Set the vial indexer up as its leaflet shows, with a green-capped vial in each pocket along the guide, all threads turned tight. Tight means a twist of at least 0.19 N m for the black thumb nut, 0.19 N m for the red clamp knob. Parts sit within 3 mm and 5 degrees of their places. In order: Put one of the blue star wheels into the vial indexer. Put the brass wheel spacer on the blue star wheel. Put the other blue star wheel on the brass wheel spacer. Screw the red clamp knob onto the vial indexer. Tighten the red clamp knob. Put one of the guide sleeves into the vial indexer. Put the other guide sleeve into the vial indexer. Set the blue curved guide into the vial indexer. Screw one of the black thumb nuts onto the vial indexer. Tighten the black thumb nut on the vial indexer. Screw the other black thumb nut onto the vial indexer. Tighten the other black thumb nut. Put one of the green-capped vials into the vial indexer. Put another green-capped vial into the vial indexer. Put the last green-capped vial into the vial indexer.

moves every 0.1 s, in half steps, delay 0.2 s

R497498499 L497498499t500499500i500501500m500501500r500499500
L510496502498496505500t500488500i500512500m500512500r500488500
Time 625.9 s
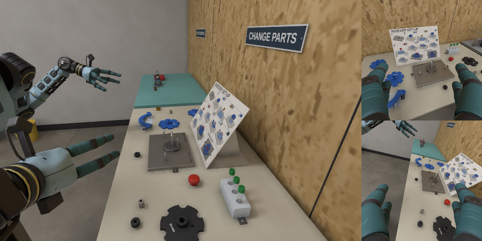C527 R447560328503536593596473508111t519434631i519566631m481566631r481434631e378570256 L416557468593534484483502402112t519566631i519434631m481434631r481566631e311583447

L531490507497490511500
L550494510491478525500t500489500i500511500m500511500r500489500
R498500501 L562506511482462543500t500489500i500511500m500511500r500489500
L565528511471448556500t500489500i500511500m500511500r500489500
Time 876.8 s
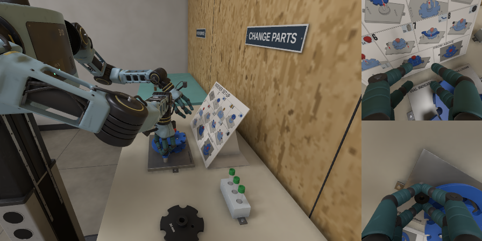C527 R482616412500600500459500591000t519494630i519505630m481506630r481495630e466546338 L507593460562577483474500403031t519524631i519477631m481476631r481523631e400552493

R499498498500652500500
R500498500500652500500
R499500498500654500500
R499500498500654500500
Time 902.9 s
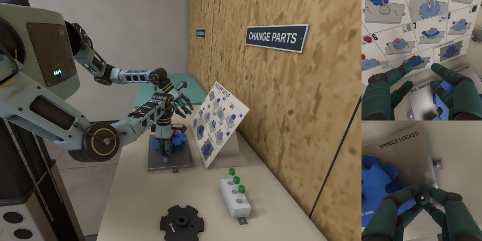C527 R482617412500600500484500401000t519493630i519506630m481509631r481497630e446563344 L507593460562577483474500403031t519524631i519477631m481476631r481523631e400553493

Ri500508502r500492502
R498498496i500503501r500497501
R498496496502498499500m500501500
R498482496502492499500i500499500
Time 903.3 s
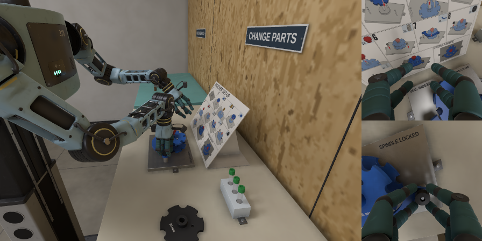C527 R482617412500600500484500401014t519485631i519516631m481514631r481485631e446563344 L507593460562577483474500403031t519524631i519477631m481476631r481523631e400553493

R498468496500478500500t500494500i500505500m500507500r500494500
R499468494500448500500t500491500i500509500m500510500r500491500
R501478493500416500500
R503490489500392500500e536480479
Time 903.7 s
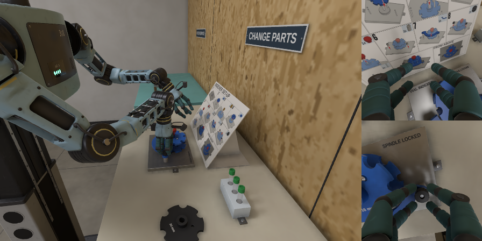C527 R482614412500600500494500400022t519480631i519519631m481519631r481481631e447563343 L507593460562577483474500403031t519524631i519477631m481476631r481523631e400553493

R503496489500380500500e538478478
R502498487500374500500e538476478
R502500487500372500500e536476479
R501500488500372500500
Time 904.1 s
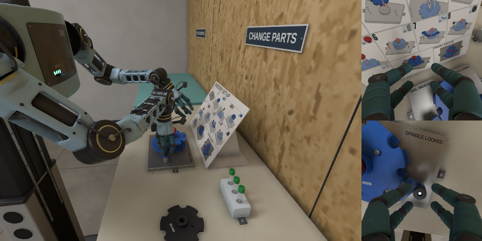C527 R483613411500600500550500414032t519476631i519525631m481525631r481476631e452560340 L507593460562577483474500403031t519524631i519477631m481476631r481523631e400553493

R503500489501372502500
R503498489501374502500
R503498489501374502500
R502498487501374502500
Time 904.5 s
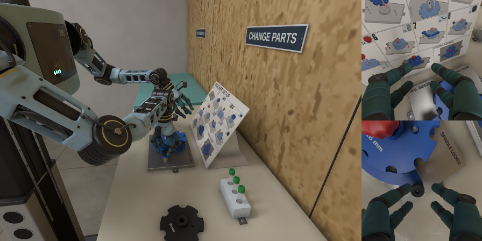C527 R483613409500600500594500465032t519476631i519525631m481525631r481475631e457557337 L507593460562577483474500403031t519524631i519477631m481476631r481523631e400553493

R501502488500380500500
R502518490502408499500
R499532494502442499500t500504500i500494500m500495500r500506500e508492498
R500532496
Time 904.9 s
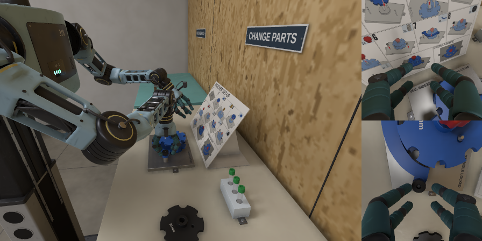C527 R484613408500600500598500521032t519476631i519525631m481525631r481475631e460554335 L507593460562577483474500403031t519524631i519477631m481476631r481523631e400553493

Rt500504500
Rt500499500i500494500m500495500r500506500
Ri500494500m500495500r500506500
R499500498500500500500i500497500m500495500r500506500
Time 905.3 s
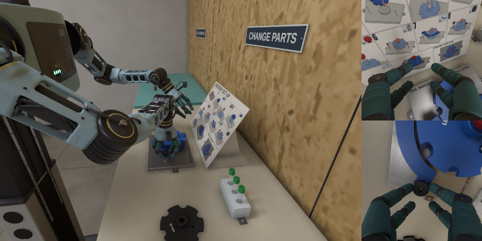C527 R484617408500600500593499538024t519479631i519520631m481520631r481481631e460554335 L507593460562577483474500403031t519524631i519477631m481476631r481523631e399553493

Ri500500499m500495500r500506499
Rm500495500r500506500
Rm500495500r500505500
Rm500495500r500505500
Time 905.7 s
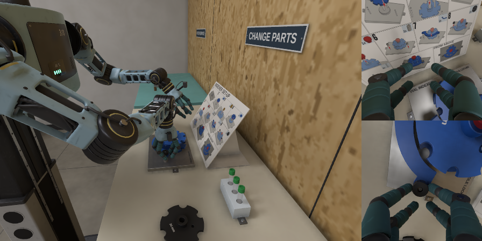C527 R484618408500600500593500538025t519477631i519518631m481514631r481488631e460554335 L507593460562577483474500403031t519524631i519477631m481476631r481523631e400553493

Rm500495500r500505500
Rm500495500r500505500
Rm500495500
Rm500499500r500501500
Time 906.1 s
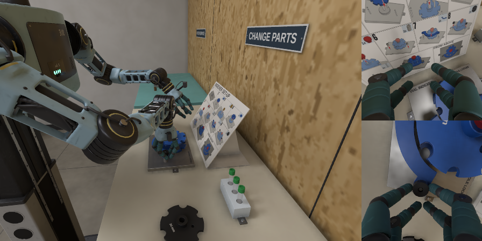C527 R484618408500600500593500538025t519477631i519519631m481509631r481494631e460554335 L507593460562577483474500403031t519524631i519477631m481476631r481523631e399553493

Rt500511497i500484494m500485492r500516492
Rt500521492i500470485m500472481r500529480
R498498496500502500500t500527487i500462476m500464472r500536470
R496498497500512500500t500525488i500463477m500465473r500535471
R494498497500526500500r500535472
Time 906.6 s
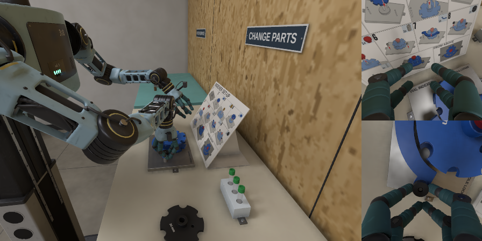C527 R484618408500600500593500538020t519480630i519516630m481506630r481496631e460554335 L507593460562577483474500403031t519524631i519477631m481476631r481523631e399553493

R491498496500548500500
R488498495500564500500
R485498497500578500500
R483498498500586500500
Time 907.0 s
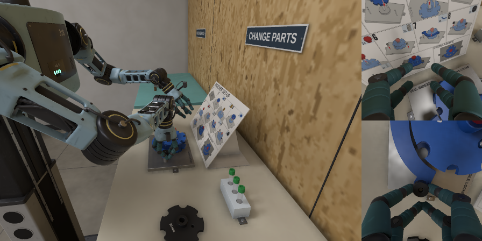C527 R483618407500600500597500524019t519481630i519516630m481506630r481497630e459555335 L507593460562577483474500403031t519524631i519477631m481476631r481523631e399553493

R484498499500586500500
R485498501500582500500
R487498500500568500500e487512505
R488498499500552500500
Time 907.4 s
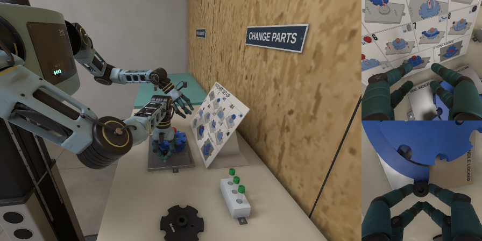C527 R481618407500600500599500486019t518481630i519516630m481506630r481497630e456558335 L507593460562577483474500403031t519524631i519477631m481476631r481523631e399553493

R491498496500534500500
hold
Rt500522490
hold
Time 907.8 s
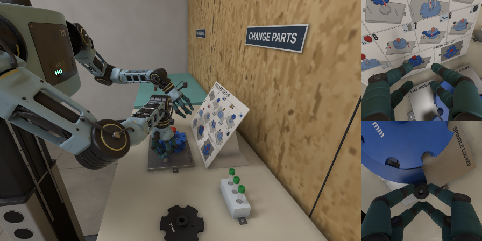C527 R480618409500600500590500457017t519483629i519516630m481506630r481497630e454559335 L507593460562577483474500403031t519524631i519477631m481476631r481523631e399553493

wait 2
Rt500511496i500479491m500480489r500520488
Rt501500500i500499500m500499500r500499500
Rt500498500i500502500m500502500r500498500
Rt500496500i500504500m500504500r500496500
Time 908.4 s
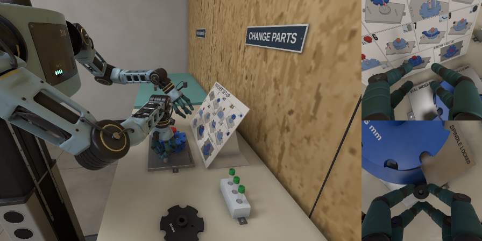C527 R480618409501600500589500453019t519482629i519517631m481506630r481496631e454560335 L507593460562577483474500403031t519524631i519477631m481476631r481523631e399553493

Rt500492501i500506500m500513500r500488500
Rt500490501i500507499m500515500r500483500
Rt500494501i500504500
Rt500501501i500501500m500508500
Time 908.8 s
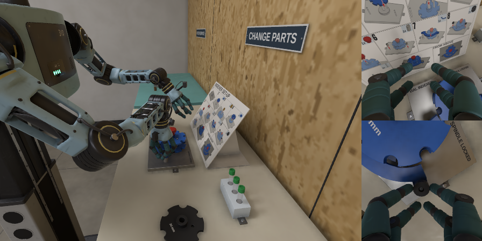C527 R480618408500600500588500453029t519476630i519522631m481513631r481489631e454560335 L506593459562577483474500403031t519524631i519477631m481476631r481523631e400553493

R501498497500484500500t500504500
R504498495500458500500t500504500r500498500
R510498493500422500500t500502500
R515500494500390500500
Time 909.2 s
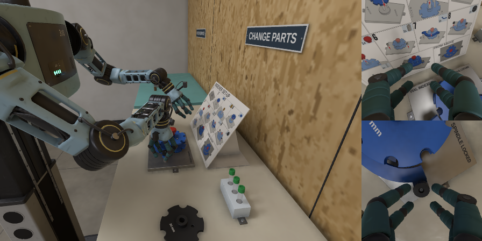C527 R480618408500600500591500459033t519475631i519524631m481524631r481477631e455559335 L507593460562577483474500403031t519524631i519477631m481476631r481523631e400553493

R516500496501380502500
R515498499503388501500
R512498498502414499500t500504500i500495500m500495500r500505500
R505498497502448499500
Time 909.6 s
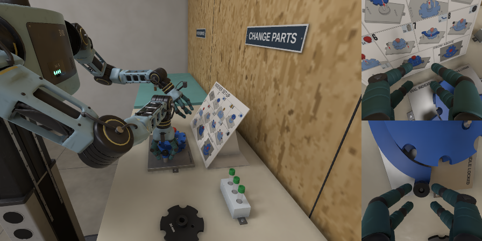C527 R482618407500600500600500508032t519476631i519524631m481524631r481476631e458557335 L507593460562577483474500403031t519524631i519477631m481476631r481523631e400553493

R503498496500474500500t500504500
Rt500504500i500495500m500496500r500505500
Rt500499500i500498500m500496500r500505500
Ri500501500m500496500r500505500
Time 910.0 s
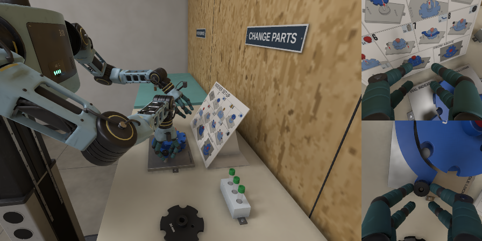C527 R483618407500600500593500537024t519480631i519520631m481519631r481481631e460554334 L507593460562577483474500403031t519524631i519477631m481476631r481523631e400553493

Ri500501500m500496500r500505500
Rm500496500r500505500
Rm500496500r500505500
Rm500496500r500505500
